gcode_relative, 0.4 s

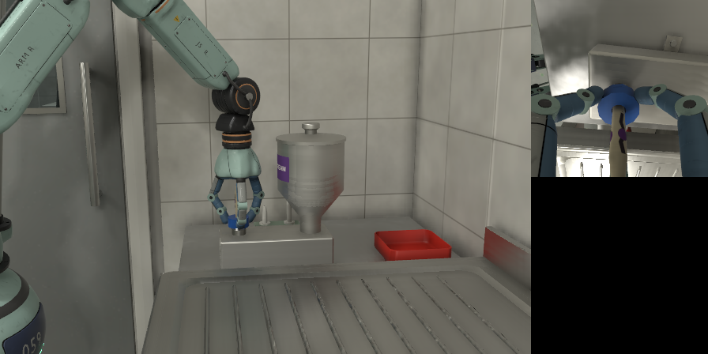R 397 260 92, 0 0 -100, 95 -32 0, 37, tips 0 -27 146, 22 13 145, -24 12 145. Base. Camera 459 -824 412, 0 98 -21, 100 0 -1

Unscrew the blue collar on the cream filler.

G91 G1 X0.0 Y-0.8 Z0.5 A0.1 B0.0 C47.8 S22.2
M100 (thumb) 0.0 1.0 -0.9
M100 (index) -1.1 -0.8 -0.8
M100 (middle) 0.9 0.5 -0.3
